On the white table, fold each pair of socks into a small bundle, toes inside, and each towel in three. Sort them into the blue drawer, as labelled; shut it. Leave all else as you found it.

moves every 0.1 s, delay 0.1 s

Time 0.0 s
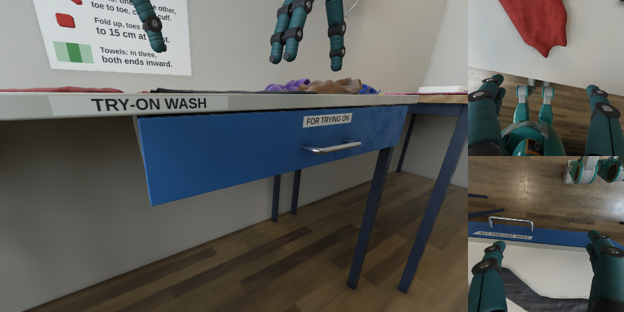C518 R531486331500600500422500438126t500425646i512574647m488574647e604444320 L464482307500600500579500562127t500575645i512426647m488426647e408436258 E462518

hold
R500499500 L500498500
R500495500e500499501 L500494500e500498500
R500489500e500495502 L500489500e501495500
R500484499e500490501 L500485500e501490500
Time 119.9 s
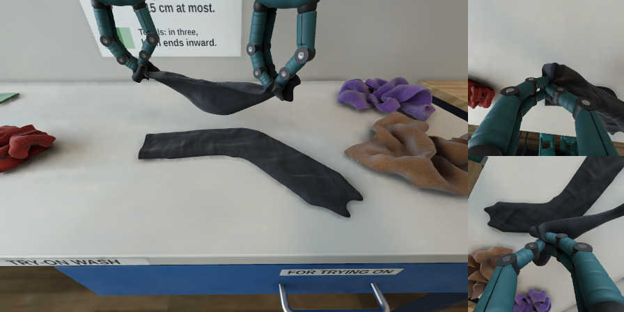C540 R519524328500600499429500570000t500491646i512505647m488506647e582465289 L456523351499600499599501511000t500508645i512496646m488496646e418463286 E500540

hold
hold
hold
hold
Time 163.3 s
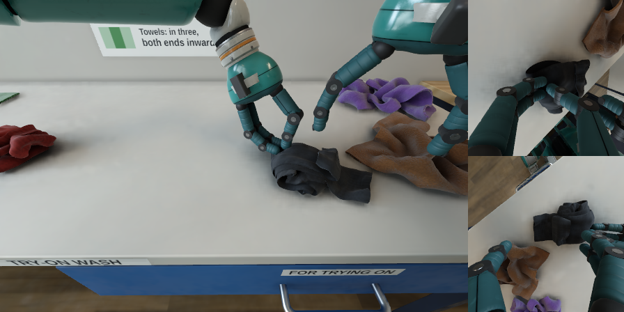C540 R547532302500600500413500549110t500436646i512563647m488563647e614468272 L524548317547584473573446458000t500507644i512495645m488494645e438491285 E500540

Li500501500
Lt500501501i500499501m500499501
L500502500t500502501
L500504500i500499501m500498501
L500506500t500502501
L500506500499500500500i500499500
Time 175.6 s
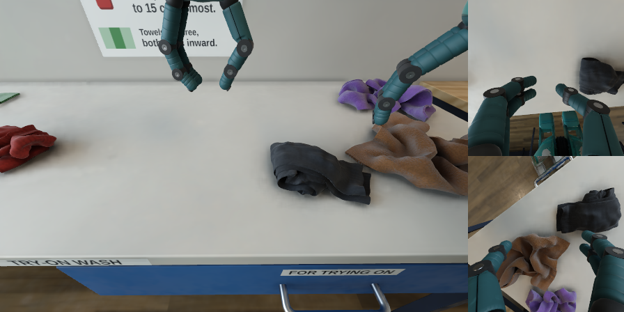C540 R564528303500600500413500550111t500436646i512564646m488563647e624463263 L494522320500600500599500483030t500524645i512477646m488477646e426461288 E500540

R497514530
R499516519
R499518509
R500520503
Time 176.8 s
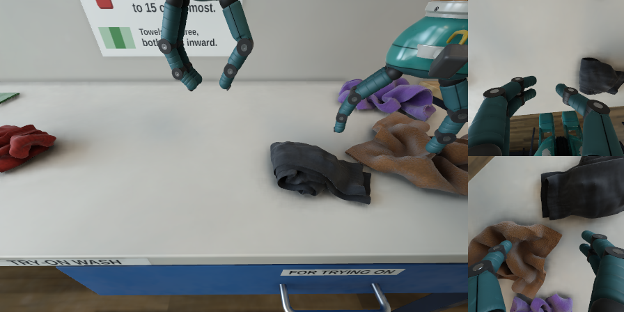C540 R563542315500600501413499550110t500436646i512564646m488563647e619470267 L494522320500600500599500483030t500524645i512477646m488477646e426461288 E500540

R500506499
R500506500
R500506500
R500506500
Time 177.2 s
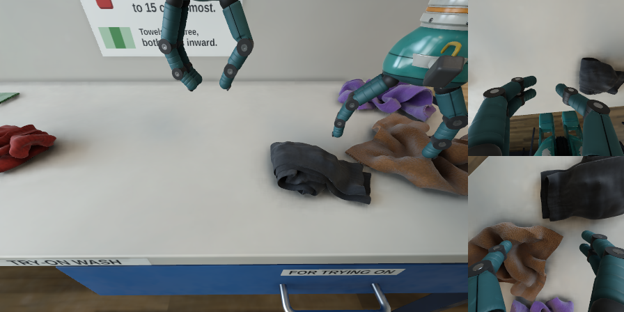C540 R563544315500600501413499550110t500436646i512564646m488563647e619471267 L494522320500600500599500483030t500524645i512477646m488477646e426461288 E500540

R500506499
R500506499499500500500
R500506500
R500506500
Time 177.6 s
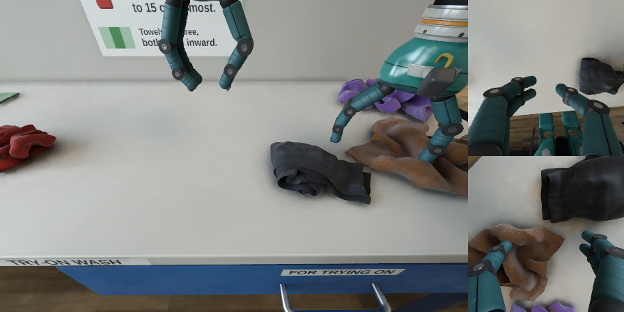C540 R563546314500600500413500550110t500436646i512564646m488563647e619473268 L494522320500600500599500483030t500524645i512477646m488477646e426461288 E500540

R500505500
R500505500
hold
hold
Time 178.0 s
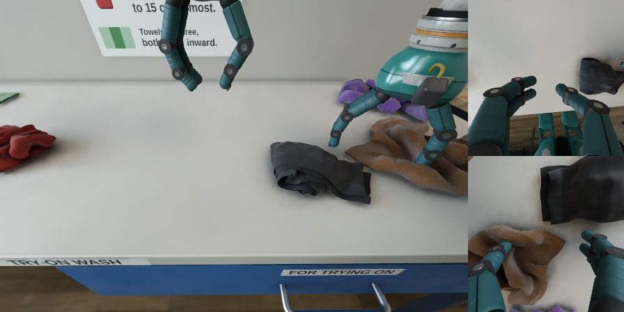C540 R563548314500600500413500550110t500436646i512564646m488563647e618474268 L494522320500600500599500483030t500524645i512477646m488477646e426461288 E500540

hold
hold
R500494500t500505500i500495500m500497500 L499500499500496500500i500499500
R500489500t500512500i500487500m500489500 L498500497500492500500
R500486500 L497500497500491500500
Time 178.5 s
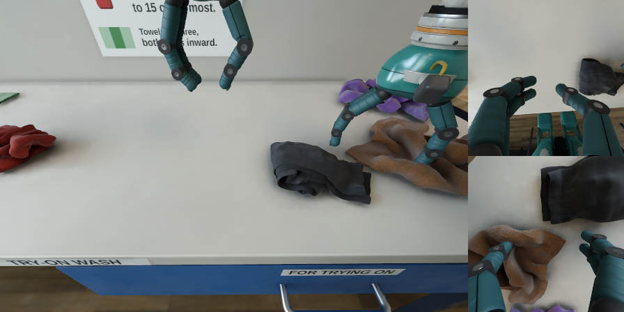C540 R563545314500600500413500550097t500443646i512556646m488557647e619473268 L494522320500600500600500491031t500524645i512477646m488477646e425461288 E500540

R500487500t500509500i500488500m500489500 L496500497500491500500
R500487500i500487501m500489500 L496500497500490500500
R500487500t500504500i500487501m500489500 L496500496500489500500
R500487500500497500500t500505500i500488500m500489500 L496500496500489500500
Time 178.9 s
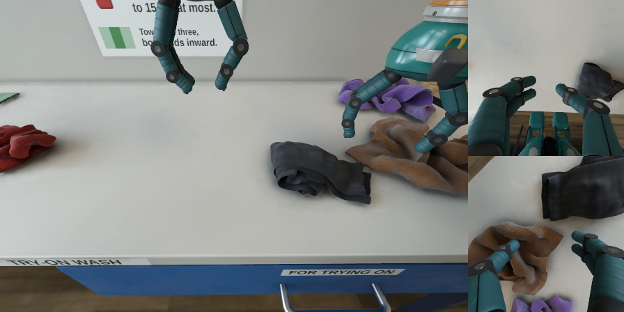C540 R563540314500600500413500550079t500449646i512543647m488546647e619470267 L492522318500600500600500504031t500524645i512476646m488477646e423461288 E500540

R500486500500494499500t500507500i500489500m500489500 L496500496500489500500
R498486499500491499500t500509500i500488500m500488500 L494500495500488499500
R496485499500489500500t500509500i500488500m500488500 L493500495500487499500
R494484498500487500500t500509500i500493500m500488500 L492500494500487500500
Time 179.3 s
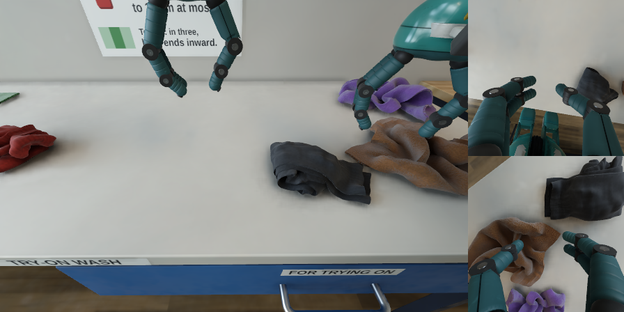C540 R562534314500600500408500538057t500458646i512530647m488533647e619467268 L490522316500600500598499522031t500524645i512476646m488477646e420461287 E500540

R493484498500486500500t500511500i500494500m500494500 L491500494499486500500
R491485497500485500500t500512500m500494500 L490500494499485500500
R490486497500485500500t500512500 L490500493500485500500
R490488497500484500500t500505498i500494498m500493498 L490500493500484500500
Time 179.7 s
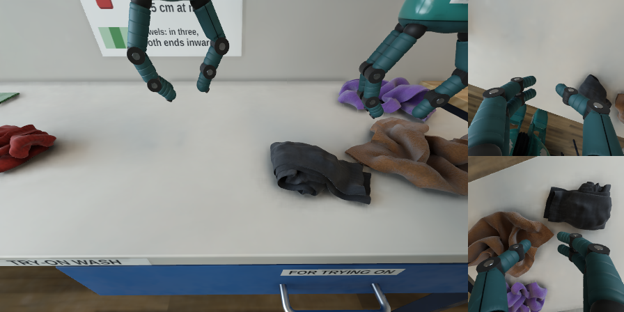C540 R559527313500600500401500517037t500471646i512525647m488525647e618465269 L486522314500600500590500543031t500524645i512476646m488477646e415461285 E500540

R490491496500483500500t500503500i500499500m500499500e495493504 L491500493500484500500
R491494496500483500500t500502500 L492500494500486500500
R491497496500483500500 L493500494500487500500
R491499496499482500500t500502500i500501500m500501500 L493501494500488500500
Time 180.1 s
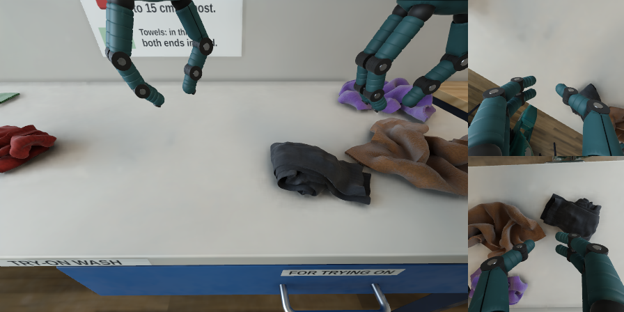C540 R554525311500600500400500492032t500474646i512523647m488523647e616463270 L482522311500600500579500562031t500524645i512476646m488477646e411461283 E500540

R490498496499481500500 L493500494500489500500
R490498496500481500500 L493500493500489500500
R491499496500481500500 L493500493500488500500
R491499495500481500500 L494500494500488500500
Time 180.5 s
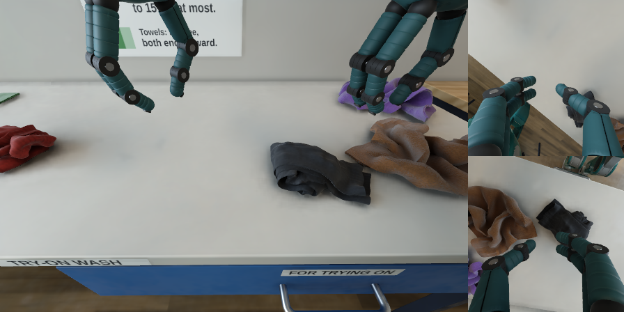C540 R550524310501600500407501463031t500475646i512524647m488524647e614463272 L479522308500600500567500575031t500524645i512476646m488477646e408461282 E500540

R491499495500482500500 L494500494500489500500
R491499495500482500500 L493500494499489500500
R491500495500481500500 L494500494499489500500
R491500495500482500500 L494501495500489500500
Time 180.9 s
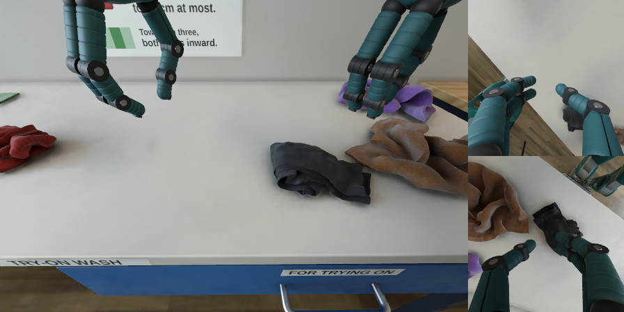C540 R546524307501600500421501439031t500475645i512524647m488524647e612464274 L476522305500600500553500585031t500524645i512476646m488477646e405460280 E500540

R491499495500482500500 L494501495500489500500
R492499495500483500500 L495501495500489500500
R492499495500483500500 L496500495500490500500
R492500495499484500500 L496500495500490500500e496495498
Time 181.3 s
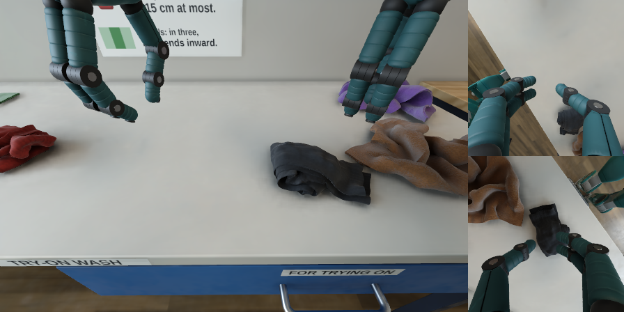C540 R543523305501600500439501420031t500475645i512524647m488524647e610464275 L474522303500600500539500592031t500524645i512476646m488477646e402460279 E500540

R492500495499484500500e495497504 L496500495500490500500
R493500495500485500500 L496501496500491500500
R493499496500486500500 L497500497500492500500
R494500496500487500500 L498501496500492500500
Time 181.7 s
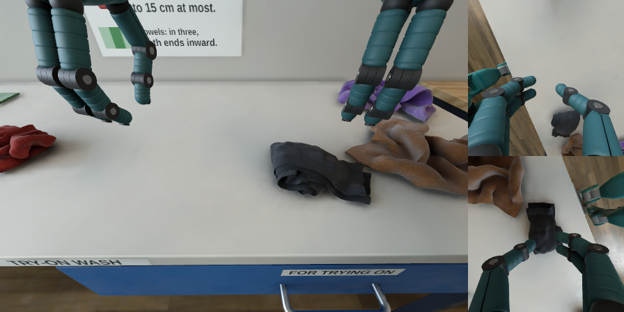C540 R539523303501600500459500409031t500475645i512524647m488524647e608463277 L472522301500600500525500597031t500524645i512476646m488477646e401459278 E500540

R494500496500487500500 L498501496500492500500
R494500496500488500500 L498500497500492500500
R494500496500489500500 L498500498500493500500
R495500496500489500500 L498501498500494500500
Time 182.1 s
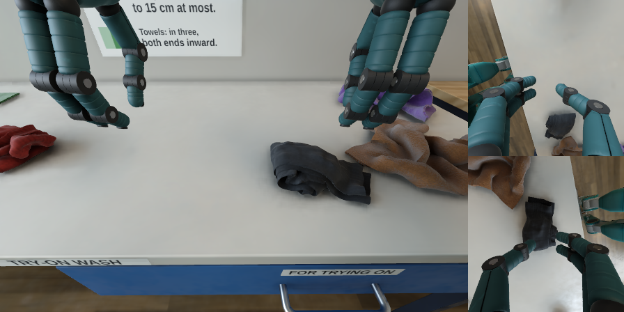C540 R537523301501600500477500403031t500475645i512524647m488524647e607464278 L472523300500600500514500599031t500524645i512476646m488477646e400459277 E500540

R495500496500489500500 L499501498500494500500
R495500496500490500500 L499500498500494500500
R495500496500491500500 L499500498500494500500
R495500497500491500500 L499501498500494500500
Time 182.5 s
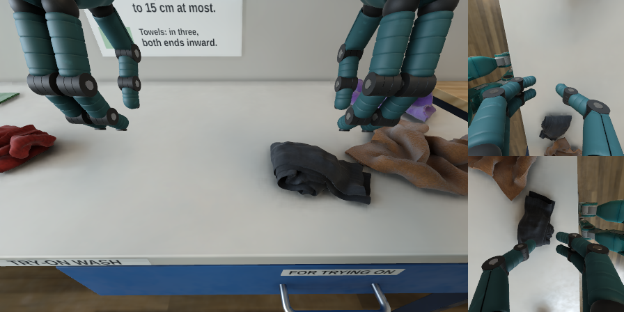C540 R535523299501600500492500400031t500475645i512524647m488524647e605464279 L471523299500600500505500600031t500524645i512476646m488477646e399459276 E500540

R496500497500491500500 L500501498500494500500
R498500498
hold
hold
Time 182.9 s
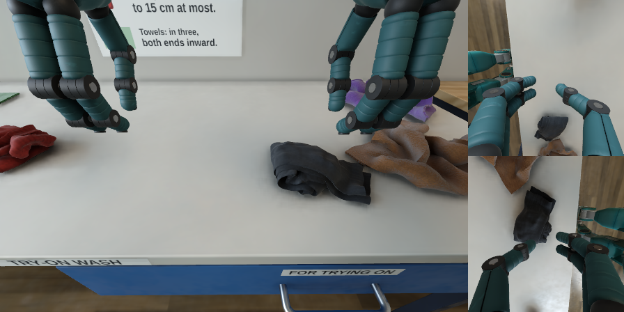C540 R533523299501600501500501400031t500475645i512524647m488524647e604464279 L471523298500600500500500600031t500524645i512476646m488477646e399459276 E500540

hold
B500502500
B500504500
B500505500
B500507500
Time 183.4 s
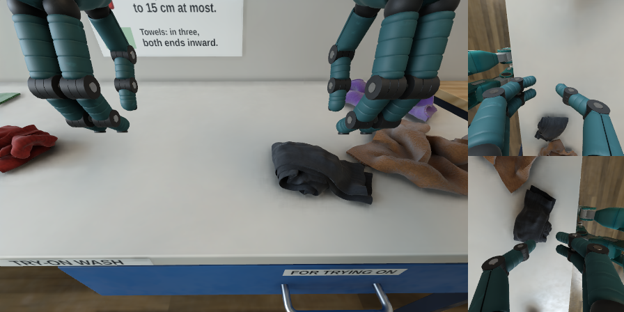C540 R533523299501600500500501400031t500475645i512524647m488524647e605464279 L471523298500600500500500600031t500524645i512476646m488477646e399459276 E500540

B500509500
B500511500
R499500500500499500500 B500513500
B500514500
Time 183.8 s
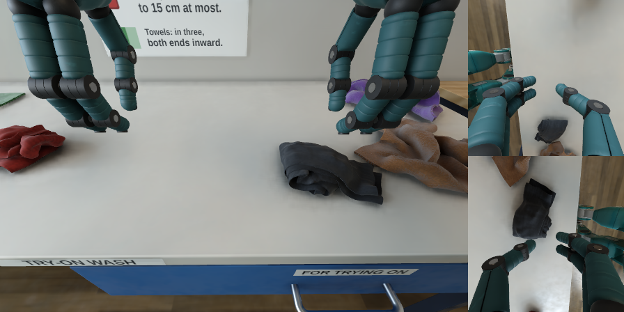C540 R533523299501600500500500400031t500475645i512524647m488524647e604464279 L471523298500600500500500600031t500524645i512476646m488477646e399459276 E500540

B500516500
B500518500
B500519499
B500520499
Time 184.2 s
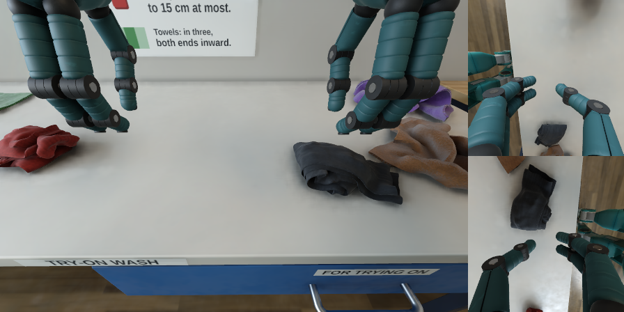C540 R533523299501600500501500400031t500475645i512524647m488524647e605464279 L471523298500600500500500600031t500524645i512476646m488477646e399459276 E500540

B500522500
B500524500
B500526500
B500527500
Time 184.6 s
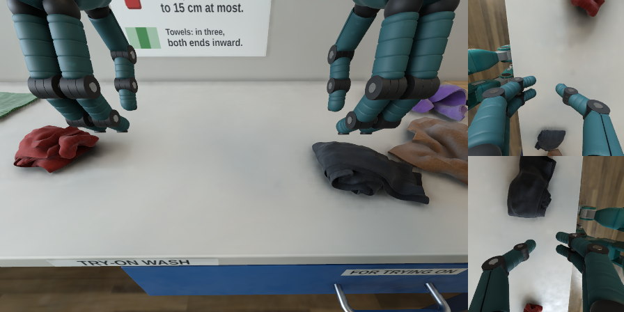C540 R533523299501600500501500400031t500475645i512524647m488524647e606464279 L471523298500600500500500600031t500524645i512476646m488477646e400459276 E500540

B500529500
B500530499
B500531499
B500532500
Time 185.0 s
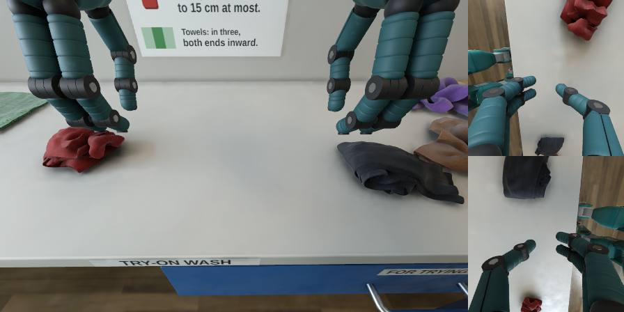C540 R533523299501600500501500400031t500475645i512524647m488524647e605464279 L471523298500600500500500600031t500524645i512476646m488477646e399459276 E500540

B500533500
B500534500
B500535500
B500536499
